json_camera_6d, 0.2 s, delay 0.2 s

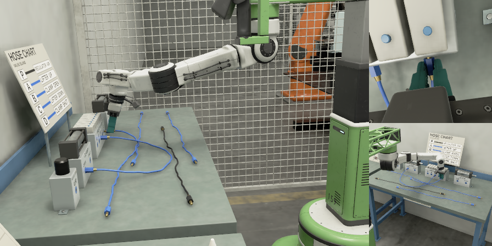R -317 26 1630, -22 94 25, -8 -27 96, 14. Base. Camera 503, -4 -96 -27
{"arm": {"position": [-0.317, 0.026, 1.630], "rotation": [-0.973, -0.191, -0.131, -0.077, -0.267, 0.961], "gripper": 0.014}, "base": [0.000, 0.000, 0.000]}

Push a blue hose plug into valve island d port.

{"arm": {"position": [-0.335, 0.027, 1.629], "rotation": [-0.972, -0.195, -0.132, -0.077, -0.268, 0.960], "gripper": 0.000}, "base": [0.000, 0.000, 0.000]}
